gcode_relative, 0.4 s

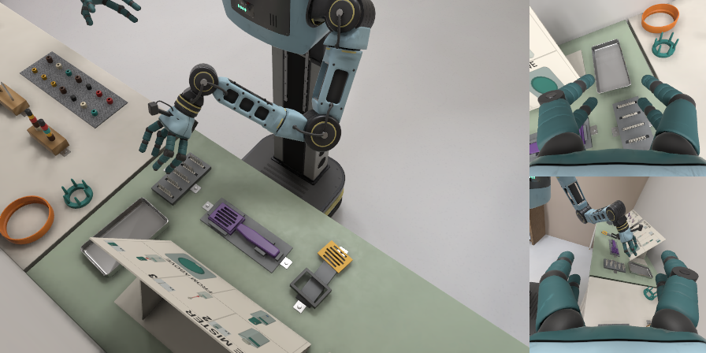R 340 -314 1146, 21 97 -15, 89 -12 43, 112, tips 19 -66 131, 19 66 131, -19 66 131, -19 -66 131. L 549 26 1015, 77 -10 -63, -27 -94 -19, 61, tips 19 39 131, 19 -38 131, -19 -38 131, -19 38 131. Base. Camera 891 668 1920, -42 -37 -83, -63 78 -3

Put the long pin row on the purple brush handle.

T2 G91 G1 X-29.0 Y-4.6 Z-10.3 A-5.3 B7.4 C10.3 S61.2
